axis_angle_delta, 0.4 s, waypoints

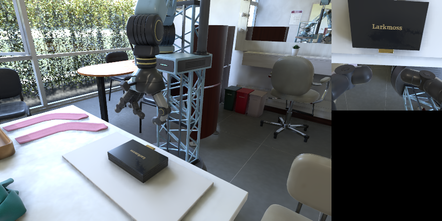R 512 444 151, -1 0 -100, 11 -99 0, 41, tips 0 -34 158, 30 125 157, 0 31 160, -30 125 157. Base. Camera 887 933 438, -63 -68 -38, -74 68 1

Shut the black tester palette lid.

position: 0.5 0.0 3.3; rotation: -0.83 0.55 0.12 0.4; gripper: 4.1; thumb: 0.0 -0.1 0.0; index: 0.0 0.0 0.0; middle: 0.0 0.0 0.0; ring: 0.0 -0.1 0.0
base: 0.1 0.0 0.0
